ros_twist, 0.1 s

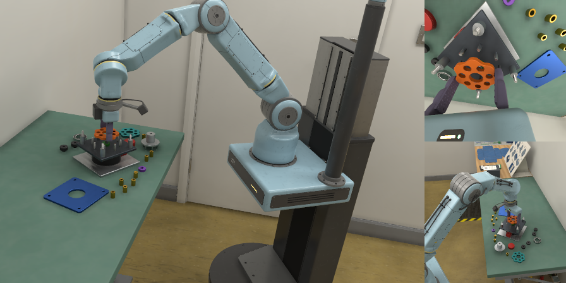R 632 57 99, 0 0 -100, -6 100 0, 68. Base. Camera 825 1254 692, -35 -83 -44, -93 34 11

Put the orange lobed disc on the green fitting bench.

twist: {linear: {x: 0.001, y: -0.060, z: 0.075}, angular: {x: 0.00, y: 0.00, z: 0.00}}
gripper: {position: 0.062}
cmd_vel: {linear: {x: 0.000, y: 0.000}, angular: {z: 0.00}}
